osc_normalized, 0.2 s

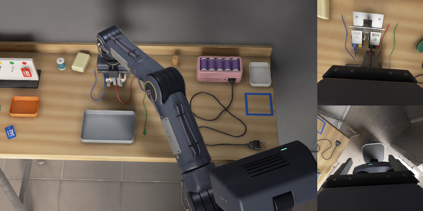R 374 44 290, 0 0 -100, 0 -100 0, 110. L 201 775 69, -1 -1 -100, 70 -71 1, 4. Camera -409 -128 1567, 36 41 -84, 73 -68 -2

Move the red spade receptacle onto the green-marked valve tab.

[-0.001, -0.001, 0.001, 0.000, 0.000, 0.000, -1.00, 0.011, 0.013, 0.001, 0.003, -0.007, -0.001, 1.00]
